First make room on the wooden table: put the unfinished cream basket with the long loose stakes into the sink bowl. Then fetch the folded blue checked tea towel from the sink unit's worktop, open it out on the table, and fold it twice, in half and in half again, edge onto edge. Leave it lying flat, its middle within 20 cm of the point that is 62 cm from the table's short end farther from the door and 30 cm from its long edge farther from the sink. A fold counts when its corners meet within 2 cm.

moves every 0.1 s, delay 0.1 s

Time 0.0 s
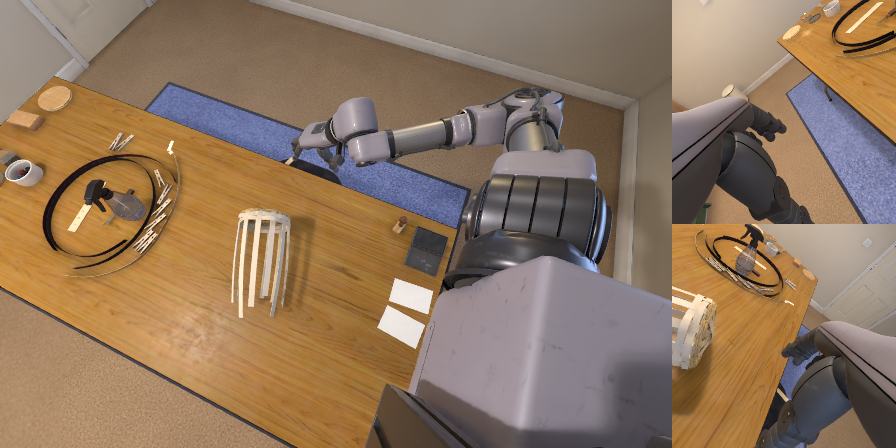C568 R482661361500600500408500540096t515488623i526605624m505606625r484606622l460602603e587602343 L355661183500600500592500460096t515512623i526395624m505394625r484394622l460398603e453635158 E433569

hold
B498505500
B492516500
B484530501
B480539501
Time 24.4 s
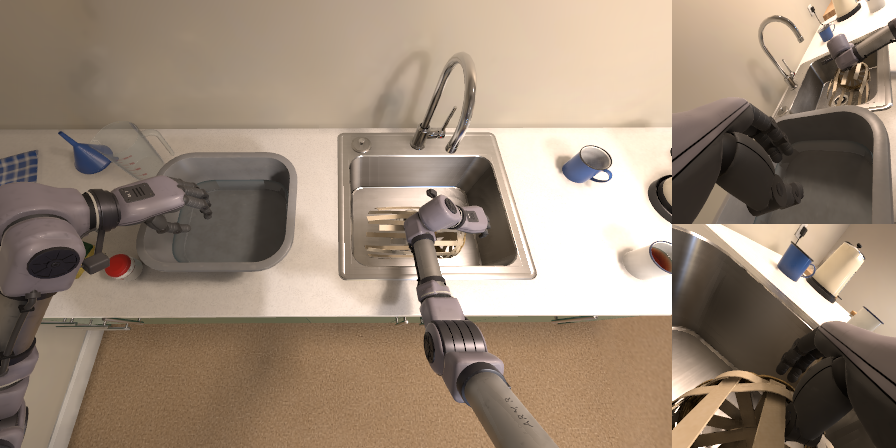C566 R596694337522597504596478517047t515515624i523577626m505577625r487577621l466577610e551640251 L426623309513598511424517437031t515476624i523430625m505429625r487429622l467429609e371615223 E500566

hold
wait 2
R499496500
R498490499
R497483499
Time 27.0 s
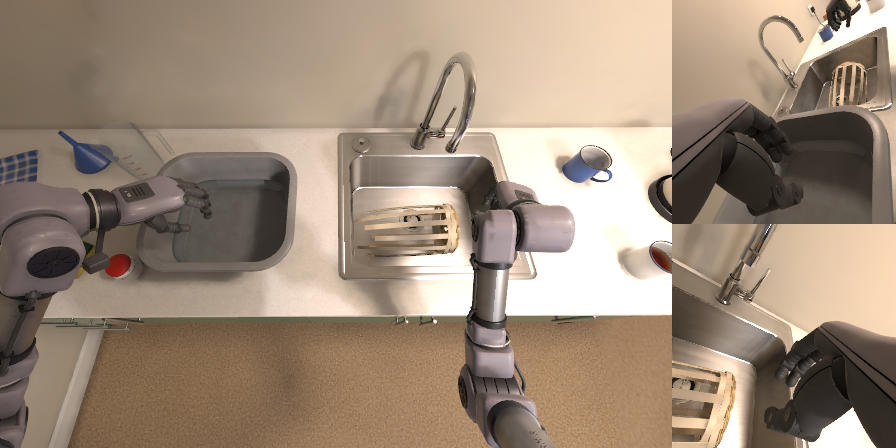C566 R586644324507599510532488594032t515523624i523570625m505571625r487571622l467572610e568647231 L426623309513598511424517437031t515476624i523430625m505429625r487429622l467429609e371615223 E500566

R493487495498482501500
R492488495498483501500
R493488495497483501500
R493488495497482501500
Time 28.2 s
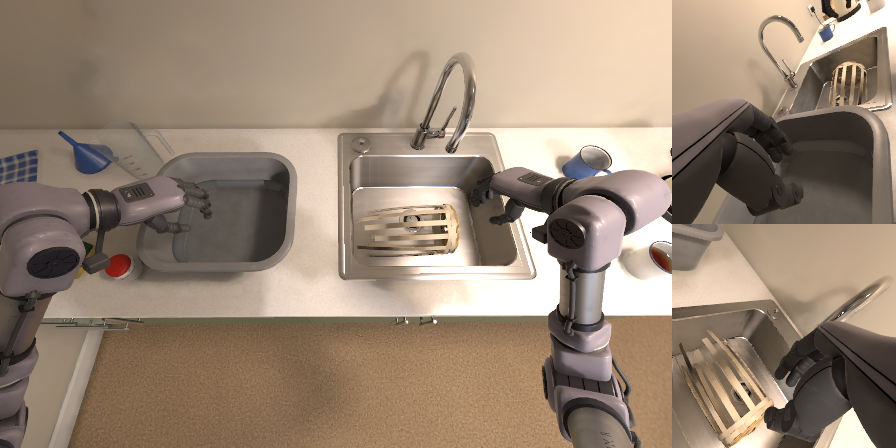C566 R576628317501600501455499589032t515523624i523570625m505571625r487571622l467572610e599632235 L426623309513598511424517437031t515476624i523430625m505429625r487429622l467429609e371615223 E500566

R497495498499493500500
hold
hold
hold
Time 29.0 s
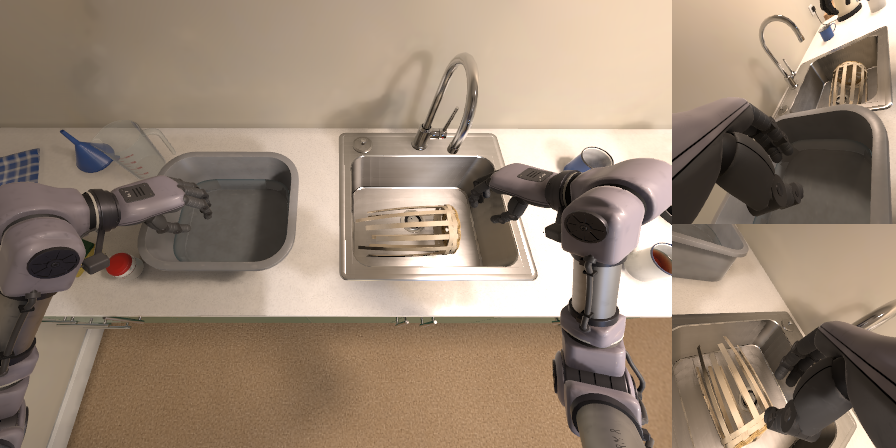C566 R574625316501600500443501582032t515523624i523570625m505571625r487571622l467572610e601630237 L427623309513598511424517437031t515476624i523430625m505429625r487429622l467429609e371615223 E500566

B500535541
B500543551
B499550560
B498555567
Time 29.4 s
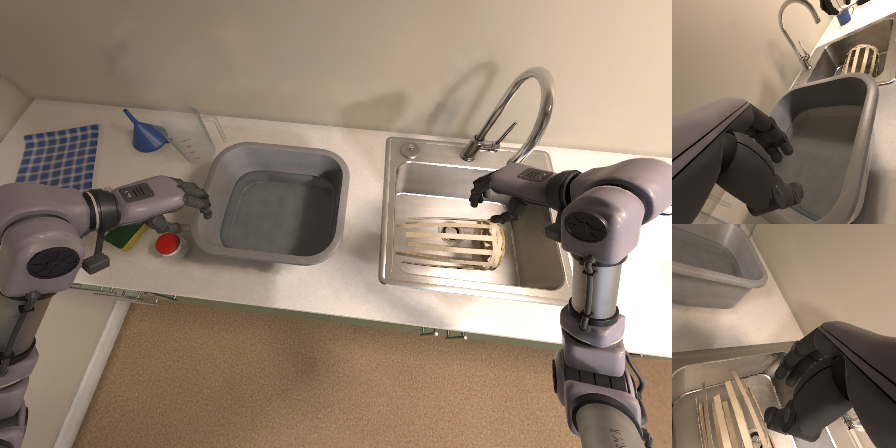C566 R574625316500600500443501582033t515523624i523570625m505571625r487571622l467572610e605630234 L427623309513598511424518437031t515476624i523430625m505429625r487429622l467429609e375615226 E500566

B498558571
B497562574
B497563575
B497562575
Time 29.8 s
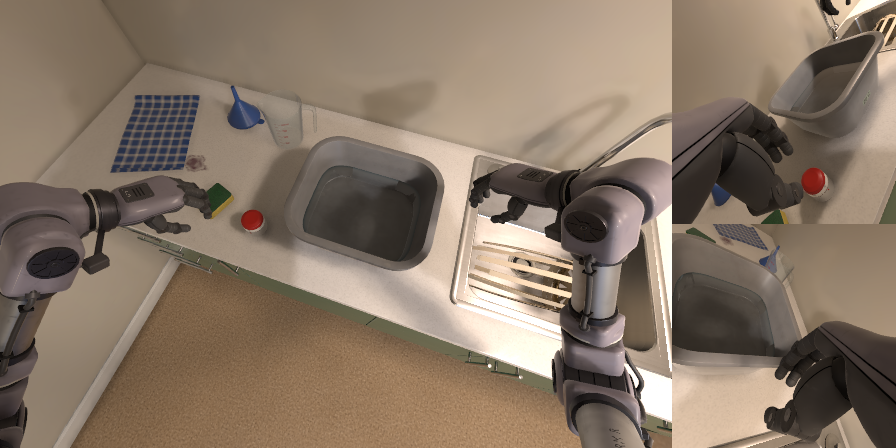C566 R574625316500600500443501582033t515523624i523570625m505571625r487571622l467572610e606630234 L426623309513598511424518437031t515476624i523430625m505429625r487429622l467429609e376615226 E500566

B498559572
B498555566
B499550560
B499543553
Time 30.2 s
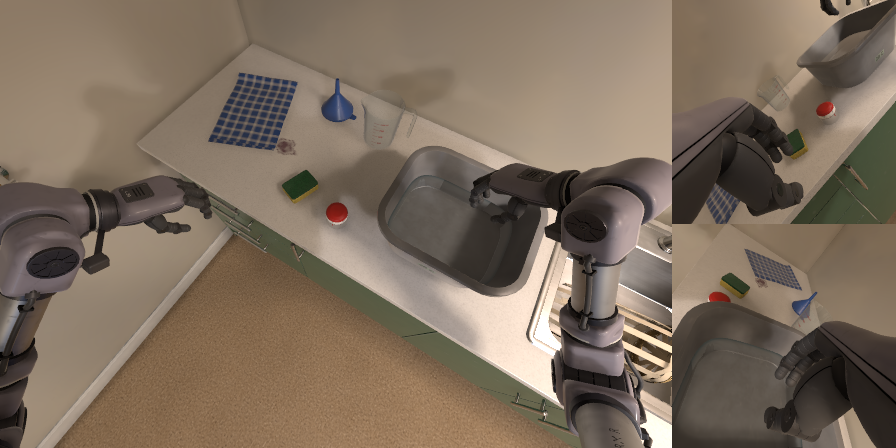C566 R574625316500600499443501582033t515523624i523570625m505571625r487571622l467572610e605630235 L426623309513598511424518437031t515476624i523430625m505429625r487429622l467429609e374615225 E500566

B499536544
B500526532
B500517521
B500507508
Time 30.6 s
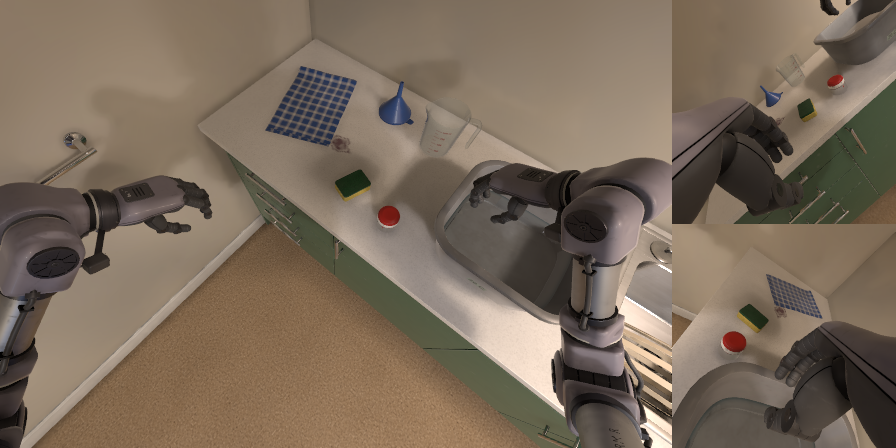C566 R574625316500600500443501582033t515523624i523570625m505571625r487571622l467572610e602630236 L426623309513598511424517437031t515476624i523430625m505429625r487429622l467429609e372615224 E500566

B501501502
B502499502
B503500504
B504502507
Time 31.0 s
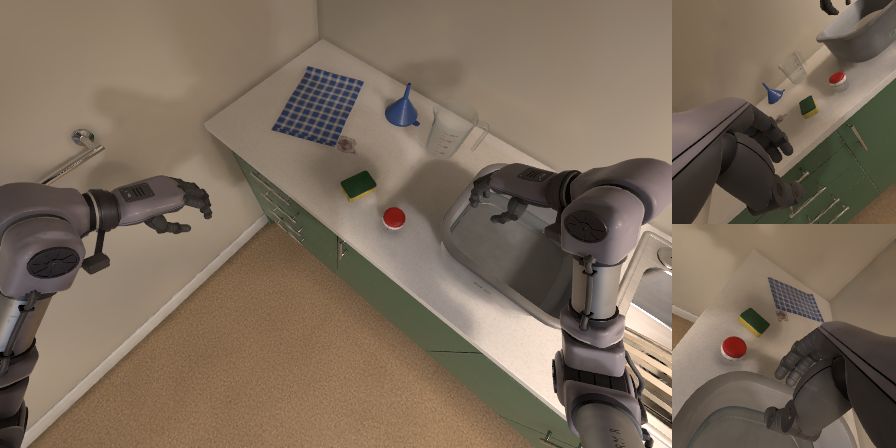C566 R574625316500600500443501582033t515523624i523570625m505571625r487571622l467572610e601630237 L426623309513598511424517437031t515476624i523430625m505429625r487429622l467429609e371615223 E500566

B505502509
B506502511
B507503512
B508503514
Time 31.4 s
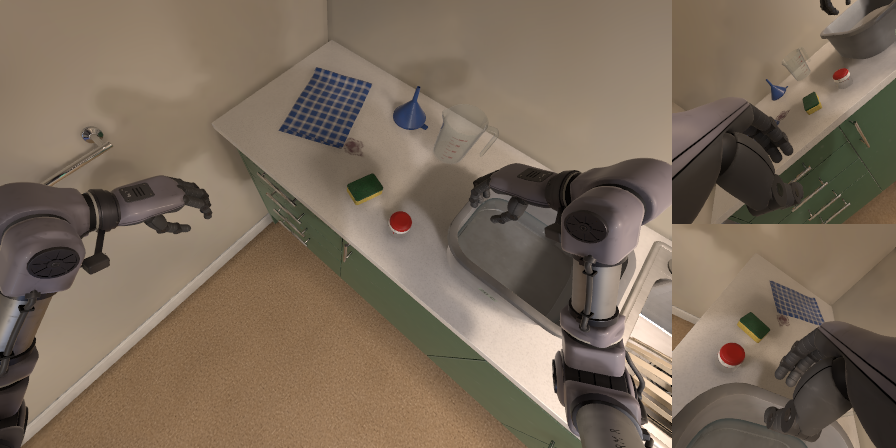C566 R574625316500600500443500582033t515523624i523570625m505571625r487571622l467572610e601630237 L426623309513598511424517437031t515476624i523430625m505429625r487429622l467429609e371615223 E500566

B508503515
B509503516
B509503516
B509503516
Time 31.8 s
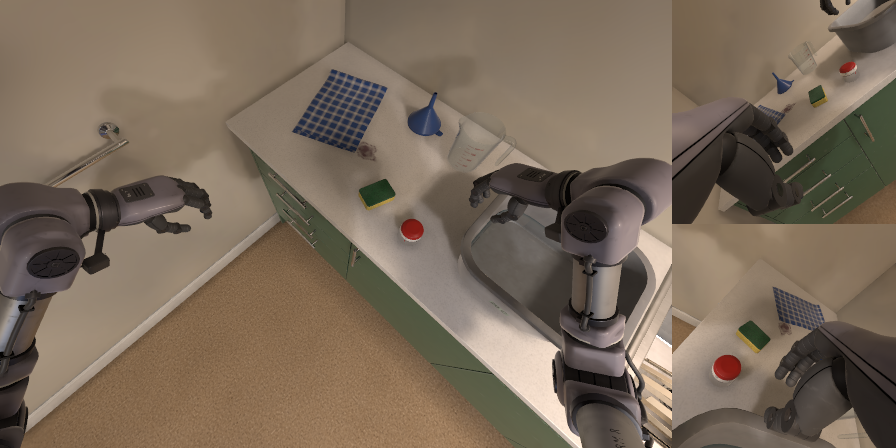C566 R574625316500600500443501582033t515523624i523570625m505571625r487571622l467572610e601630236 L426623309513598511424517437031t515476624i523430625m505429625r487429622l467429609e371615223 E500566

B509503517
B510503517
B510503517
B509503515
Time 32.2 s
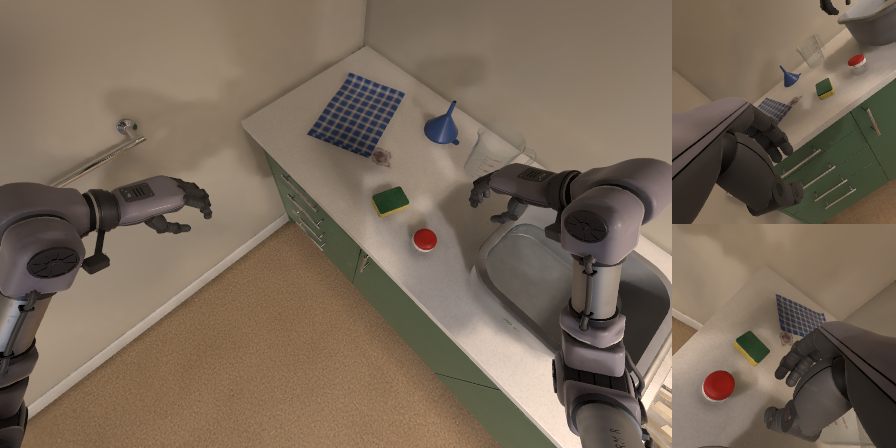C566 R574625316500600500443501582033t515523624i523570625m505571625r487571622l467572610e601630237 L426623309513598511424517437031t515476624i523430625m505429625r487429622l467429609e371615223 E500566

B508502514
B507502514
B507502513
B506502511
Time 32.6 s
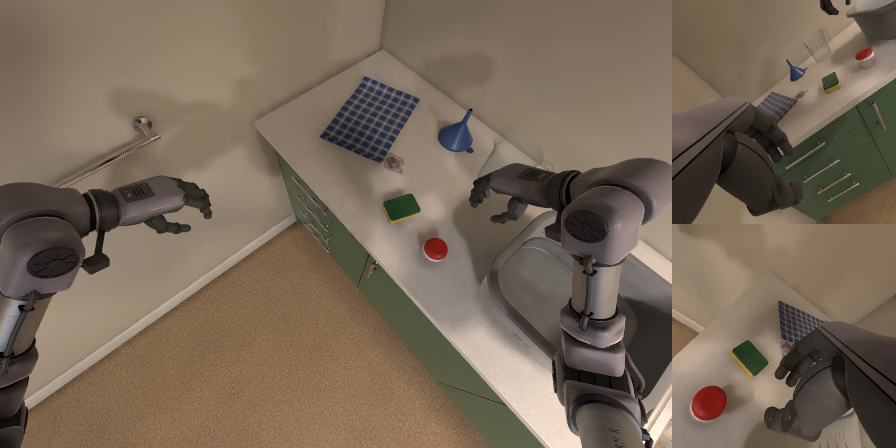C566 R574625316500600500443501582033t515523624i523570625m505571625r487571622l467572610e601630236 L426623309513598511424517437031t515476624i523430625m505429625r487429622l467429609e371615223 E500566

B505502508
B504501507
B503501505
hold
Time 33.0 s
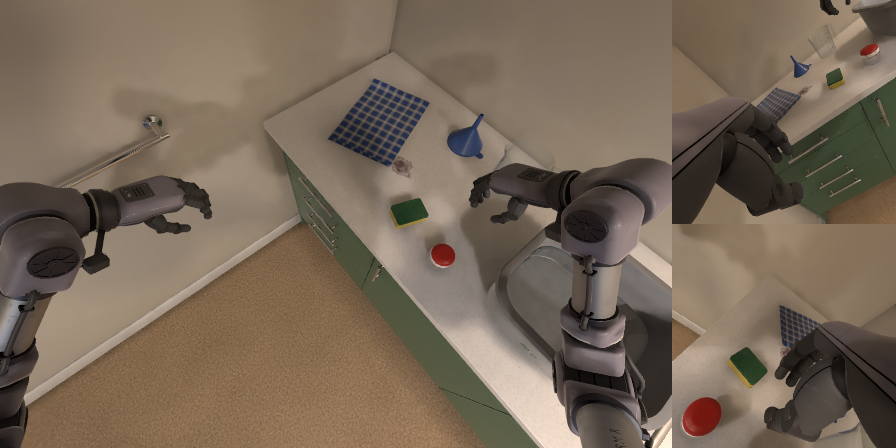C566 R574625316500600500443500582033t515523624i523570625m505571625r487571622l467572610e601630236 L426623309513598511424517437031t515476624i523430625m505429625r487429622l467429609e371615223 E500566

hold
B500500501
hold
B501500502
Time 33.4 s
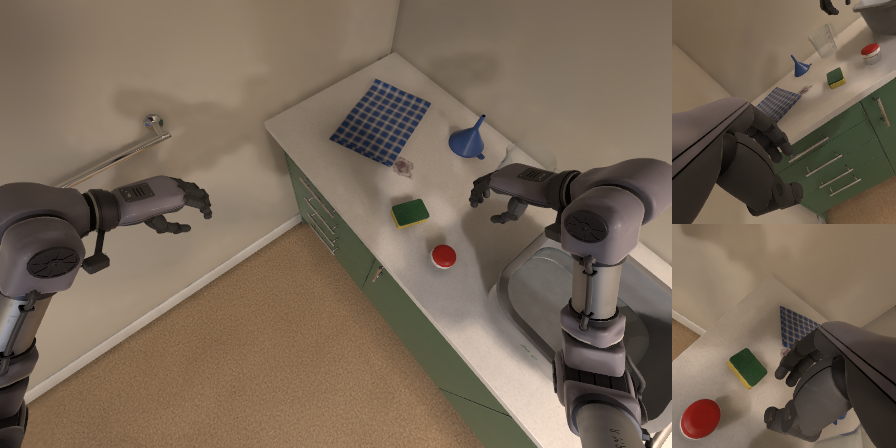C566 R574625316500600500443500582033t515523624i523570625m505571625r487571622l467572610e601630237 L426623309513598511424517437031t515476624i523430625m505429625r487429622l467429609e371615223 E500566

B502500502
B502501503
B502501503
B502501504
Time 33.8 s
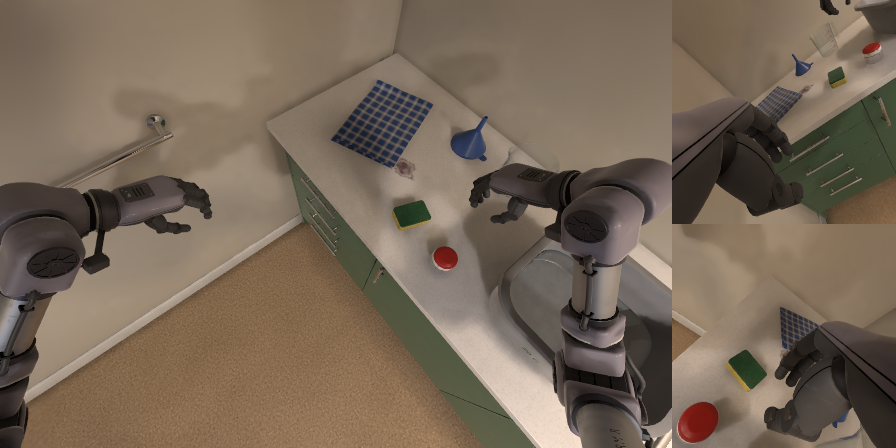C566 R574625316500600500443500582033t515523624i523570625m505571625r487571622l467572610e601630237 L426623309513598511424517437031t515476624i523430625m505429625r487429622l467429609e371615223 E500566

B502501505
B503501505
B503501505
B503501506
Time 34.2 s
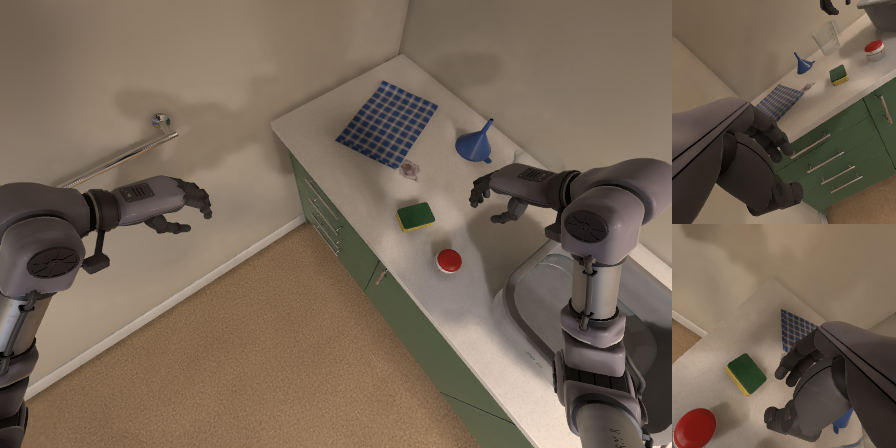C566 R574625316500600500443500582033t515523624i523570625m505571625r487571622l467572610e601630236 L426623309513598511424517437031t515476624i523430625m505429625r487429622l467429609e371615223 E500566

B504501507
B504501507
B504501507
B504501507
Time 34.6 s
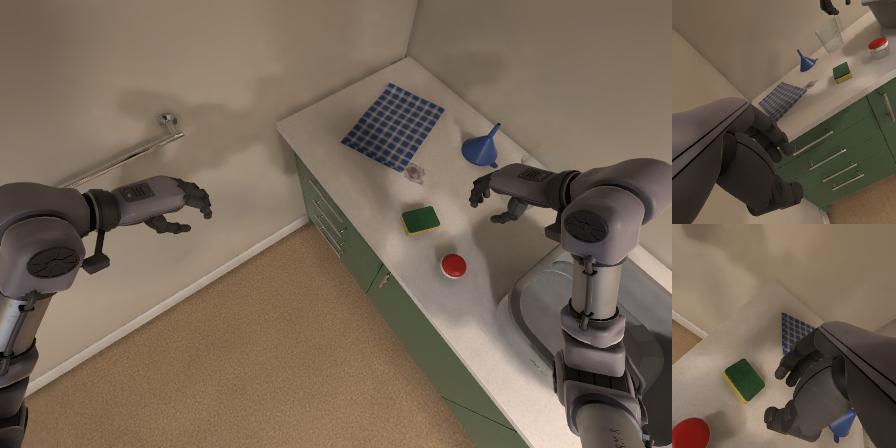C566 R574625316500600500443500582033t515523624i523570625m505571625r487571622l467572610e601630237 L426623309513598511424517437031t515476624i523430625m505429625r487429622l467429609e371615223 E500566

B504501507
B505501508
B505502508
B505502508
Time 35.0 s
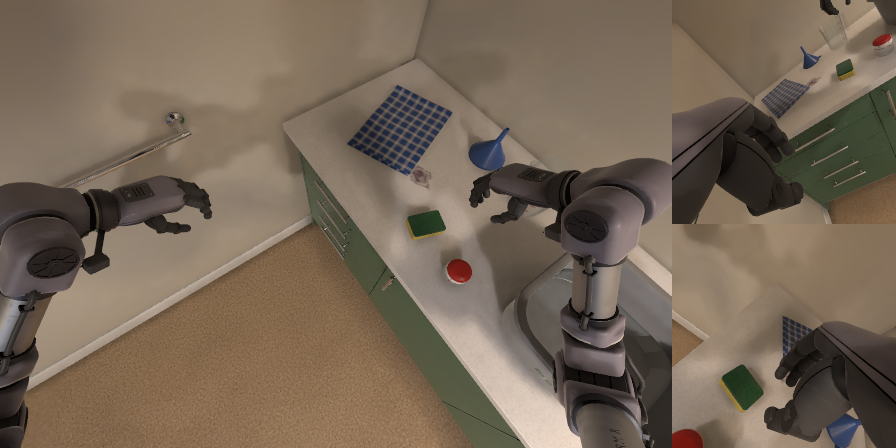C566 R574625316500600500443500582033t515523624i523570625m505571625r487571622l467572610e601630236 L426623309513598511424517437031t515476624i523430625m505429625r487429622l467429609e371615223 E500566

B505502509
B505501509
B505501509
B505501509
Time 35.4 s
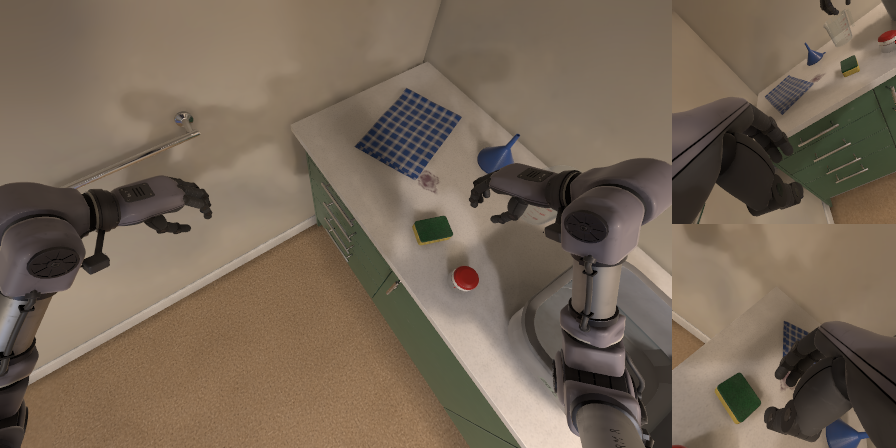C566 R574625316500600500443500582033t515523624i523570625m505571625r487571622l467572610e601630236 L426623309513598511424517437031t515476624i523430625m505429625r487429622l467429609e371615223 E500566

B505502509
B504502508
B504502508
B505501509
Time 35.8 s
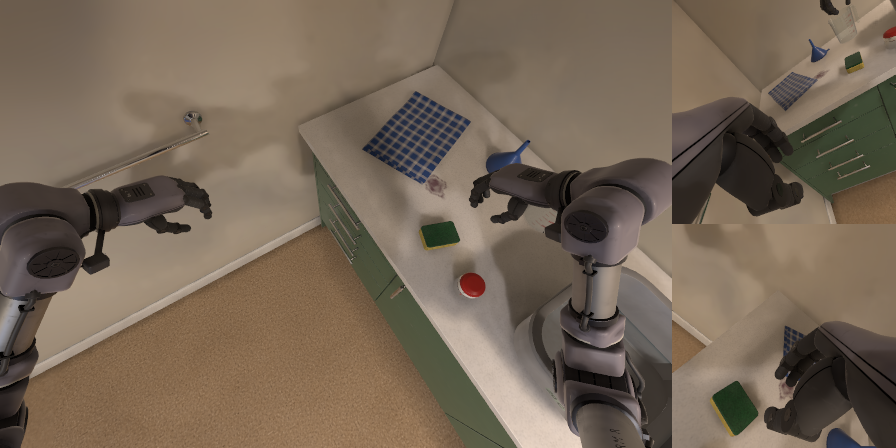C566 R574625316500600500443500582033t515523624i523570625m505571625r487571622l467572610e601630237 L426623309513598511424517437031t515476624i523430625m505429625r487429622l467429609e371615223 E500566

B505501509
B505501508
B505502508
B504502508
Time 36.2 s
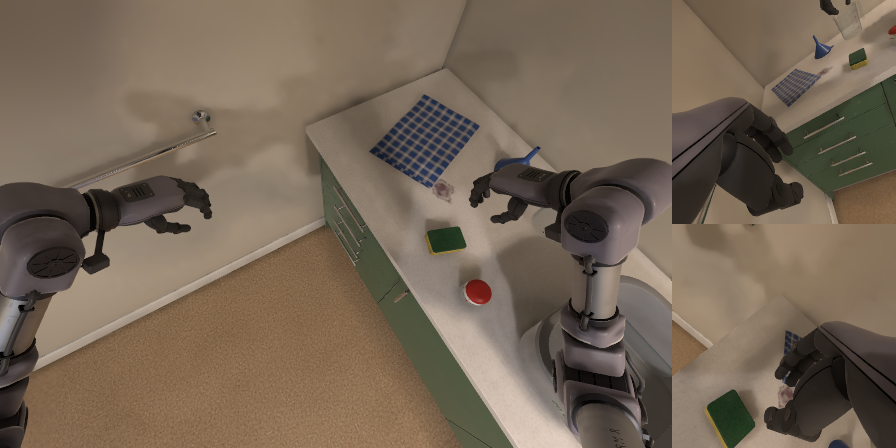C566 R574625316500600500443501582033t515523624i523570625m505571625r487571622l467572610e601630236 L426623309513598511424517437031t515476624i523430625m505429625r487429622l467429609e371615223 E500566

B504501507
B504501507
B504501506
B503501506
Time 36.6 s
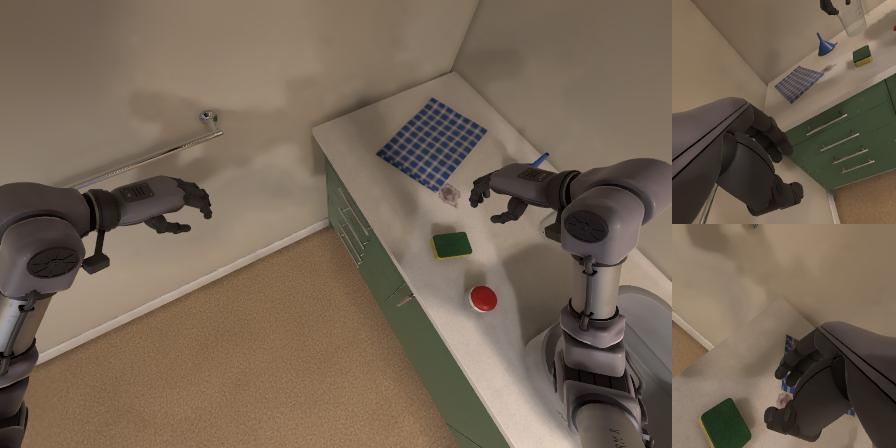C566 R574625316500600500443500582033t515523624i523570625m505571625r487571622l467572610e601630236 L426623309513598511424517437031t515476624i523430625m505429625r487429622l467429609e371615223 E500566

B503501506
B503501505
B503501505
B502501504
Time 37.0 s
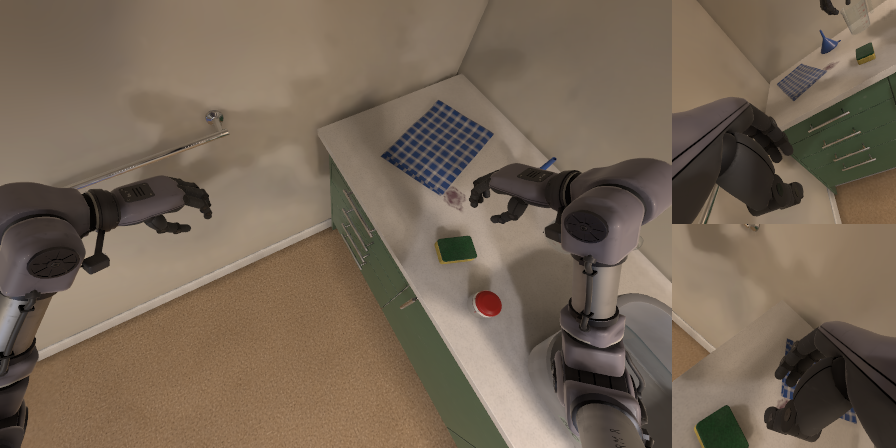C566 R574625316500600500443500582033t515523624i523570625m505571625r487571622l467572610e601630237 L426623309513598511424517437031t515476624i523430625m505429625r487429622l467429609e371615223 E500566

B502501504
B502500503
B502500502
B501500502
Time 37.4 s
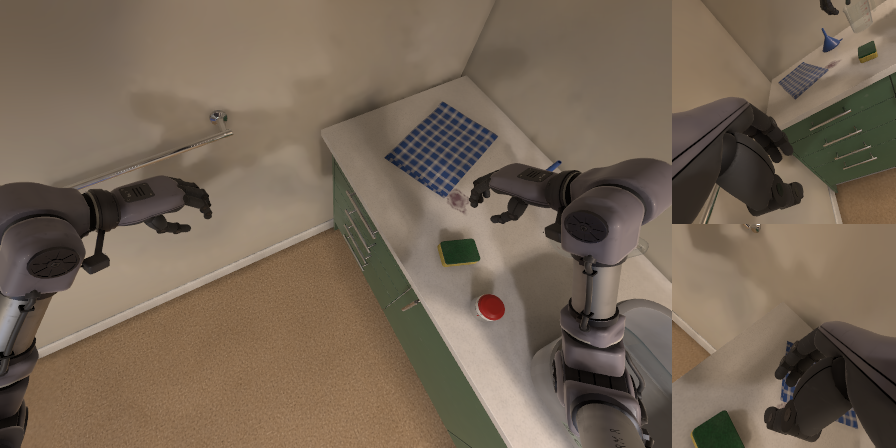C566 R574625316500600500443500582033t515523624i523570625m505571625r487571622l467572610e601630237 L426623309513598511424517437031t515476624i523430625m505429625r487429622l467429609e371615223 E500566

hold
hold
B502501503
B506502511
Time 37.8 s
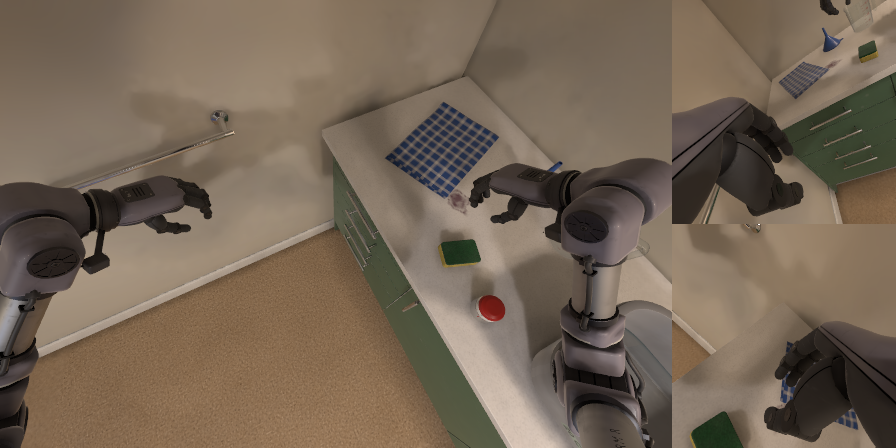C566 R574625316500600500443500582033t515523624i523570625m505571625r487571622l467572610e601630237 L426623309513598511424517437031t515476624i523430625m505429625r487429622l467429609e371615223 E500566

B511504519
B511504519
B506502511
B507499512
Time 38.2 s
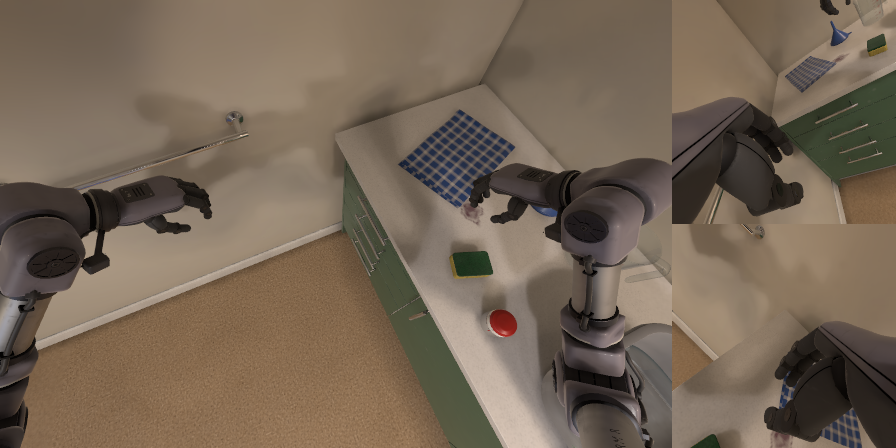C566 R574625316500600500443500582033t515523624i523570625m505571625r487571622l467572610e601630236 L426623309513598511424517437031t515476624i523430625m505429625r487429622l467429609e371615223 E500566

B515497524
B525496540
B533496553
B538496562
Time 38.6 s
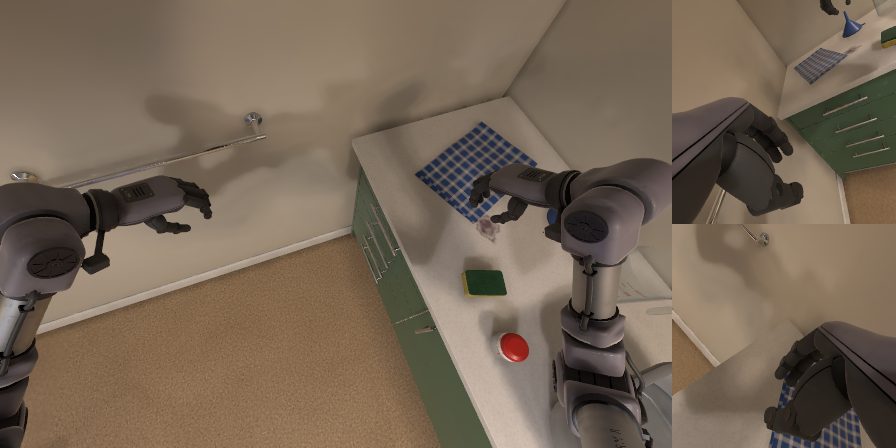C566 R574625316500600500443500582033t515523624i523570625m505571625r487571622l467572610e602630233 L426623309513598511424517437031t515476624i523430625m505429625r487429622l467429609e371615224 E500566

B541496567
B541496568
B541496567
B536496560
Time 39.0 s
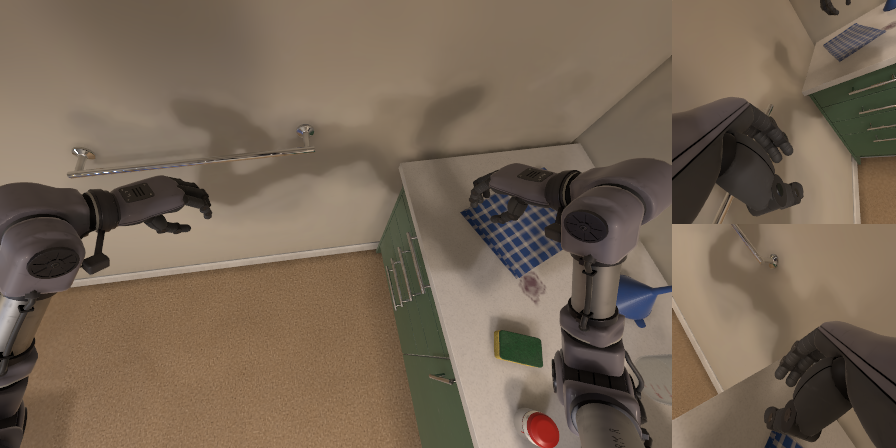C566 R574625316500600500443501582033t515523624i523570625m505571625r487571622l467572610e601630232 L426623309513598512424518437031t515476624i523430625m505429625r487429622l467429609e371615224 E500566

B531496551
B522497537
B514498523
hold
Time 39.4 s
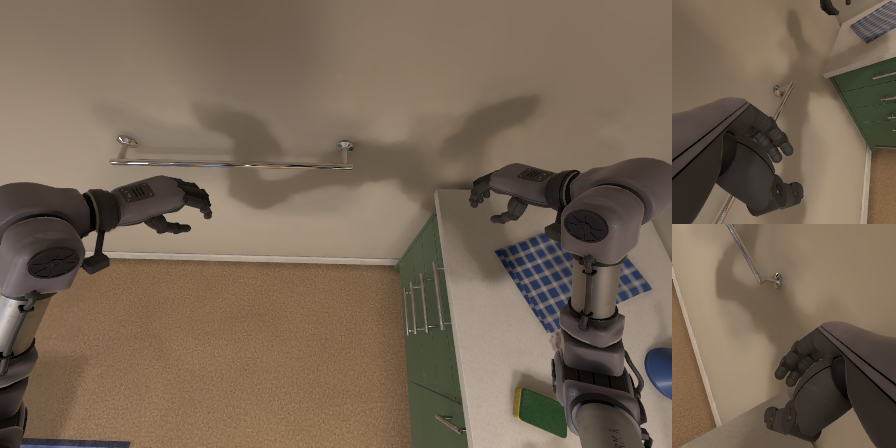C566 R574625316500600500443501582033t515523624i523570625m505571625r487571622l467572610e601630235 L426623309513598512424518437031t515476624i523430625m505429625r487429622l467429609e371615223 E500566

hold
hold
hold
hold
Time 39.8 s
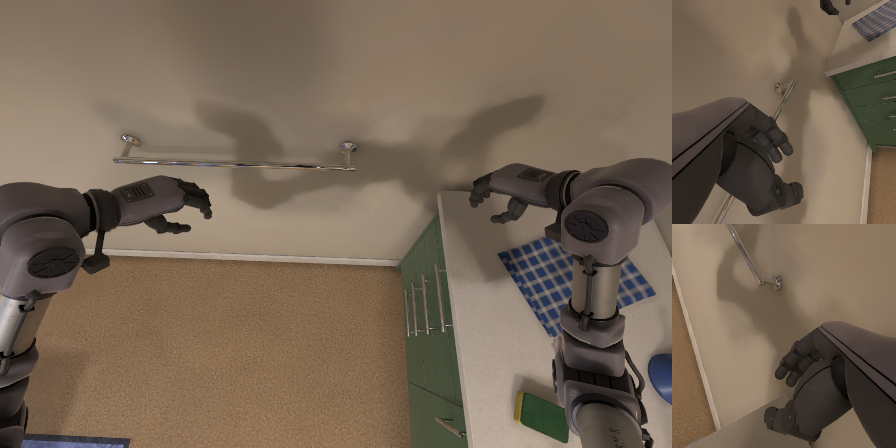C566 R574625316500600500443500582033t515523624i523570625m505571625r487571622l467572610e601630237 L426623309513598511424517437031t515476624i523430625m505429625r487429622l467429609e371615223 E500566

R504504499500498500500 L501503499500499500500t500502500i500498500m500498500r500498500l500498500
R510510498500494500500 L503508498499498501500
R519518497500490500500 L506515496498497501500r500499500
R525523497500486500500 L508519495498496502500
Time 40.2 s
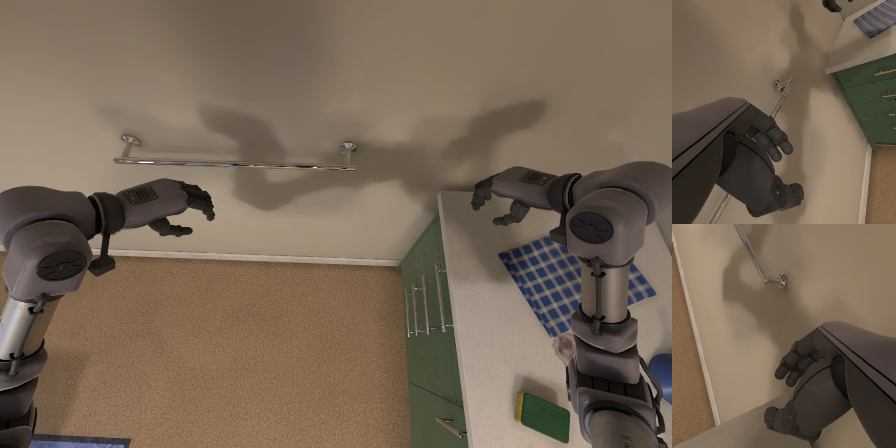C566 R577628315501600500438501578033t515523624i523570625m505571625r487571622l467572610e605628234 L427625308512599511426516435035t515478624i523428625m505428625r487427622l467427609e373617222 E500566

R529528496500483500500 L508523494498496503500
R533532495500482501500 L510525493498495502500
R533532495500482501500 L510525493497495502500
R534533495500481500500 L509527493497494503500
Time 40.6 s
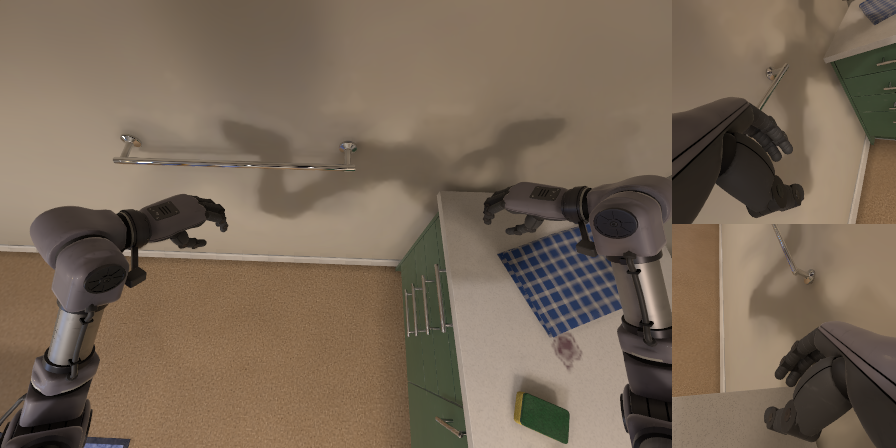C566 R590641313500600499420501560033t515523624i523570625m505571625r487571622l467572610e617619225 L431636305509599508430512430035t515478624i523428625m505427625r487427622l467427609e384630220 E500566

R533531496501481500500 L509526494497494503500
R534532495500481500500 L510526493497495503500
R533532495500482500500 L510525493498495503500
R533532496500481499500 L509526493497495503500
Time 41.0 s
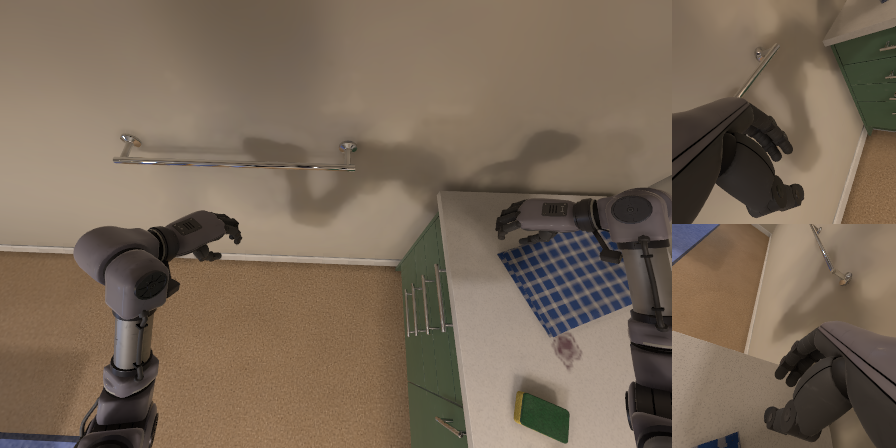C566 R605656311500600500406500535033t515523624i523570625m505571625r487571622l467572610e618618226 L435647302505600504436506424035t515478624i523428625m505427625r487427622l467427609e404644217 E500566

R531530495500482499500 L509525493497495503500
R526525497500485499500 L507520495498496503500
R520520497500488499500 L506516496498497502500
R511512498500493499500 L503509498499498501500
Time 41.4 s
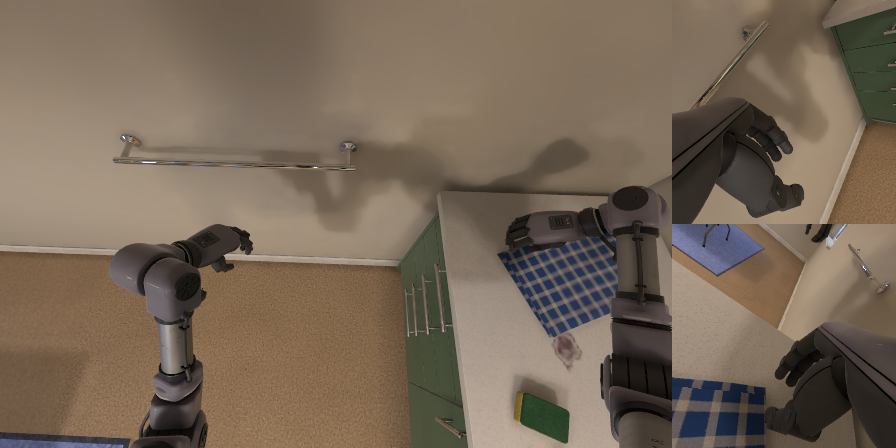C566 R618668309500600500401500511033t515523624i523570625m505571625r487571622l467572610e613620235 L438657299501600501441501419035t515478624i523428625m505427625r487427622l467427609e424651213 E500566

R505506499500497499500 L501504499
hold
L500500500
R500499501500500500500
hold
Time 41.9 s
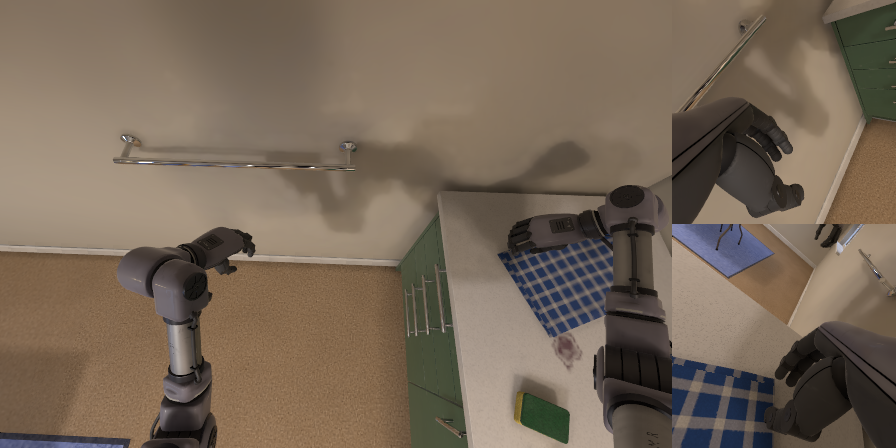C566 R620670309500600500400500506033t515523624i523570625m505571625r487571622l467572610e611620238 L439659299500600500442500418035t515478624i523428625m505427625r487427622l467427609e429651212 E500566

R500500500
R500501500
R500505500
R500510501
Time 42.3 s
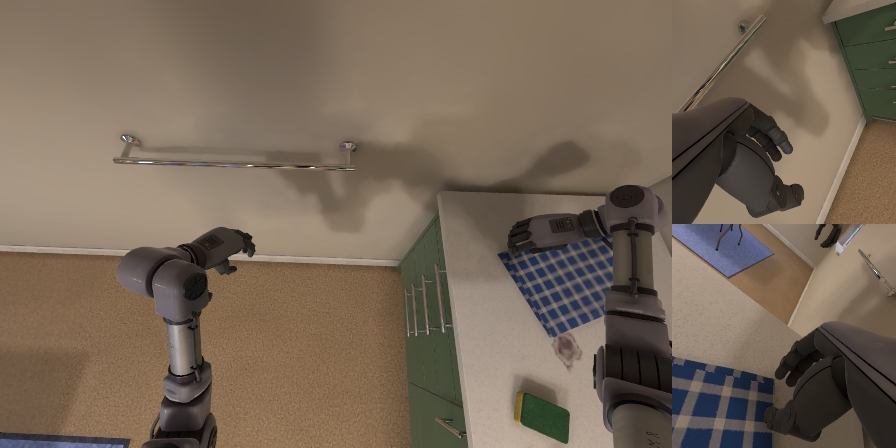C566 R620670309500600500400500506033t515523624i523570625m505571625r487571622l467572610e611620238 L439659299500600500442500418035t515478624i523428625m505427625r487427622l467427609e429651212 E500566

R500514501
R500516500500499499500
R500515500
R499512500
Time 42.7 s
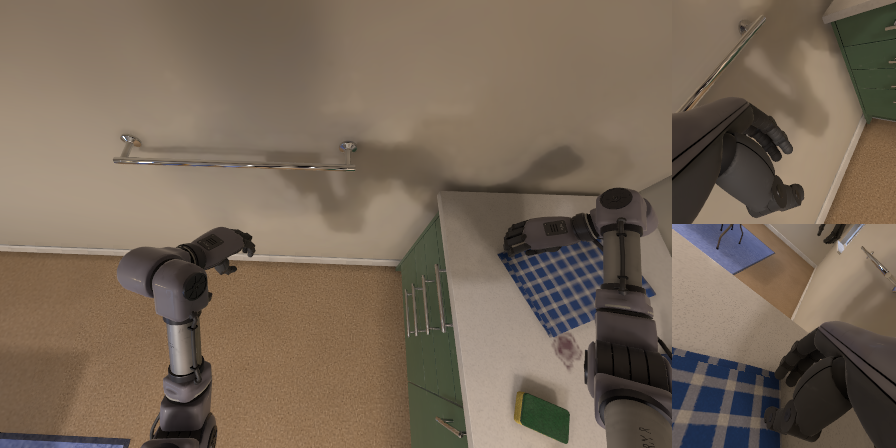C566 R620676309500600500400500506033t515523624i523570625m505571625r487571622l467572610e608621240 L439659299500600500442500418035t515478624i523428625m505427625r487427622l467427609e429651212 E500566

R500507500
hold
hold
hold
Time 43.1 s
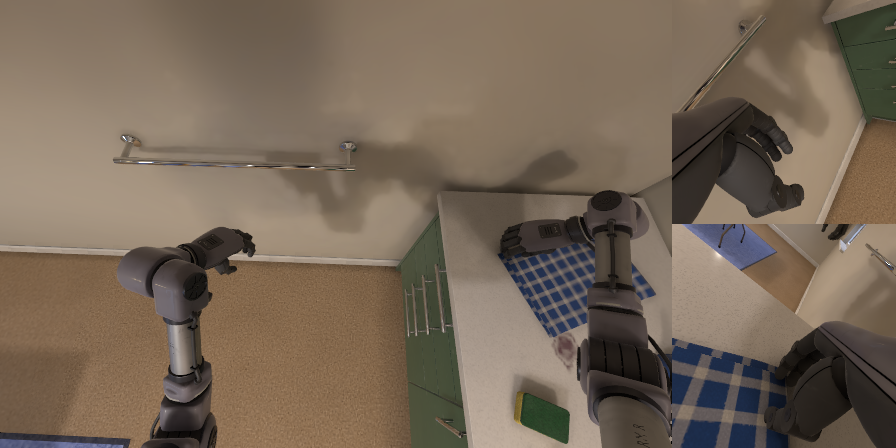C566 R620679309501600500400501505032t515523624i523570625m505571625r487571622l467572610e607622241 L439659299500600500442500418035t515478624i523428625m505427625r487427622l467427609e429651212 E500566

R500501500
R500502500
hold
R500502500
R500503500t500500501
Rr500499500l500499500
Rt500505499i500498500m500499500r500496500l501496500
Rt500511497i499494499m500496499r501494500l501494500
Rt502523493i499488497m500493498
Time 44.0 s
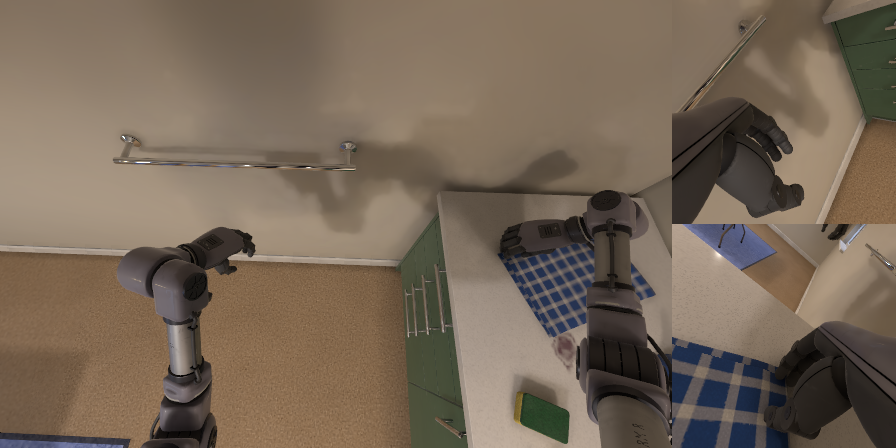C566 R620679309501600500400501505032t515524625i523570625m505570625r487570622l467571610e607622241 L439659299500600500442500418035t515478624i523428625m505427625r487427622l467427609e429651212 E500566

R499502499t503532487i499482494m500491497l501497500
Rt503528488i499484495m500491498r500497500l501497500
R500501500t502516493i499489497m500493499r500496500l501496500
R501501500i499488496m500494499r500496500l501496500
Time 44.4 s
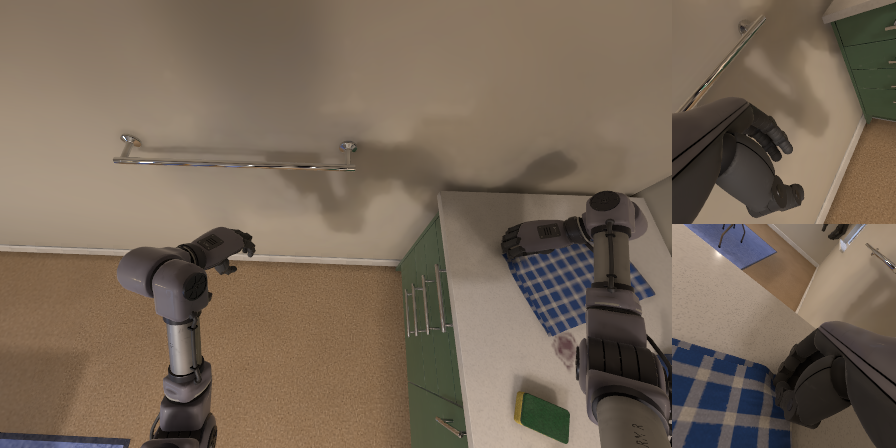C566 R620680309501600500400501505000t516551616i521558622m505560622r488564622l468565610e607622241 L439659299500600500442500418035t515478624i523428625m505427625r487427622l467427609e429651212 E500566

R500500500t499481508i501507502m500505503r500499500
Rt499484508i500504502m500503503r500497500l501496500
Rt499489507i500502503m500500503r500495500l501494500
Rt499499503i500500502l501494500
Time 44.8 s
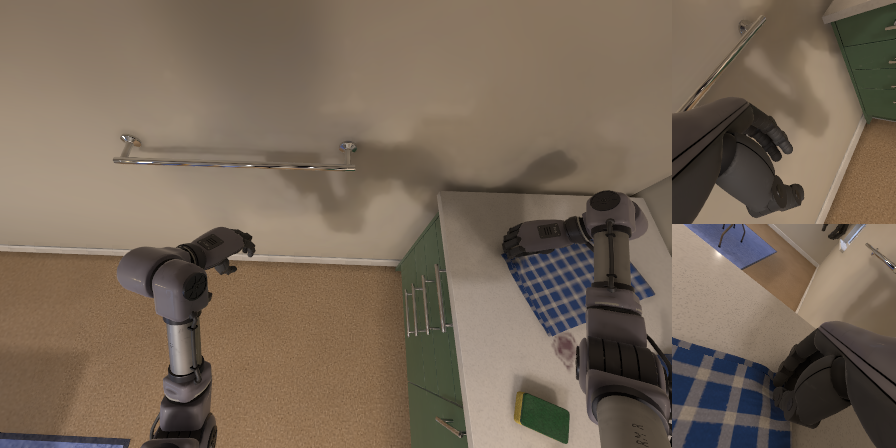C566 R620680309501600500400501505004t516541622i522560624m505560624r488560622l469560610e607622241 L439659299500600500442500418035t515478624i523428625m505427625r487427622l467427609e429651212 E500566

Rt499501501i500498501m500496501r500495500l501494500
Rt500503500i500495500m500495500r500495500l501494500
Rt500505500m500494500r500495500l501494499
R500500499i499494500m500494500r500495500
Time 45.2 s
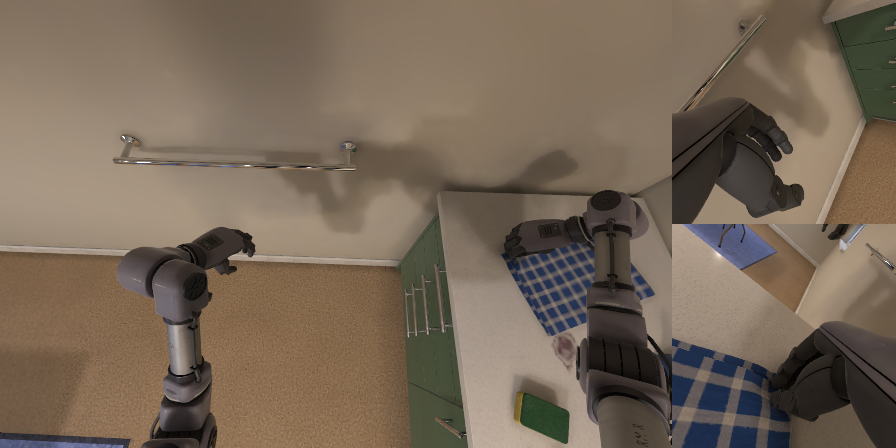C566 R620679309501600500400501505000t515541624i521557626m505556626r489554622l471552610e607622241 L439659299500600500442500418035t515478624i523428625m505427625r487427622l467427609e429651212 E500566

R500496497t500504500i499494500m500494500r500495500
R501490496500501500500t500504499i499494499m500494499
R502484495500502500500t500507498i500494498m500497499
R503481493500506500500t502523491i499487495m500494496
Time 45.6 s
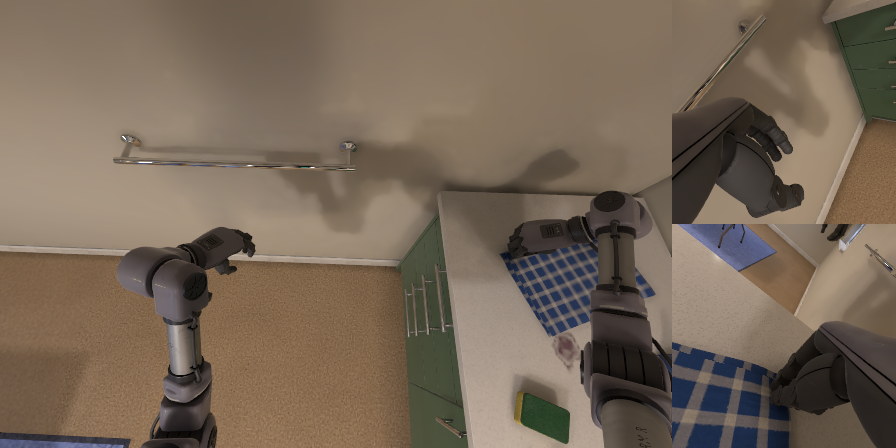C566 R620677308501600500400501506000t515543625i521553626m505550626r489548622l472548609e609622239 L439659299500600500442500418035t515478624i523428625m505427625r487427622l467427609e429651212 E500566

R504482490500509500500t505537482i498480491m500490494
R505483488500513501500t507541477i498477489m500488493
R505484487500516501500t501497500i500498499m500501499r500504500l499504500
R505485486500516501500
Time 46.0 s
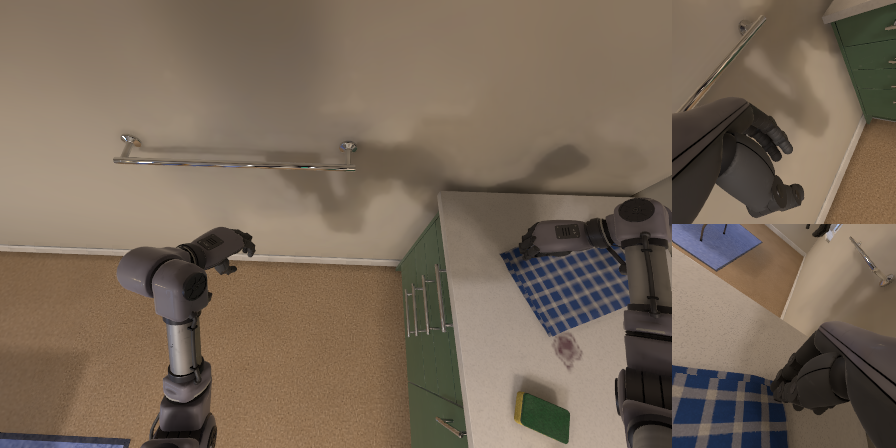C566 R621670305501600500401501516000t514547624i521553626m505550626r489547622l472548609e617617228 L439659299500600500442500418035t515478624i523428625m505427625r487427622l467427609e428651212 E500566

R504485487501516501500m500500499
R504486488501516501500t501509497i499493498m500497499r500501500
R504488489500514501500t502517493i499489496m500495498
R503491492500510501500t501507497i500494498m500498499
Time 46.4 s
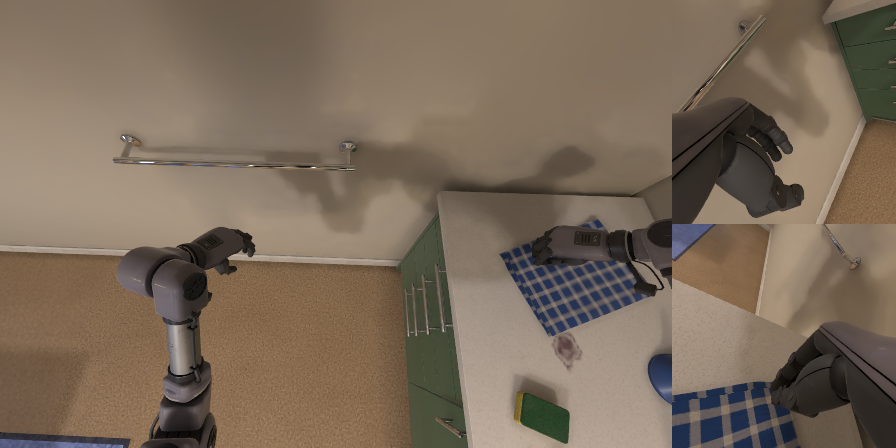C566 R623663298501600500410501543000t515543624i521553626m505551625r489551622l471552609e630603213 L439659299500600500442500418035t515478624i523428625m505427625r487427622l467427609e428651212 E500566

R502494496500506500500t500499499i500498499m500500499
R501497498500503500500t500500499m500499500
Rt501503499i500497499
hold
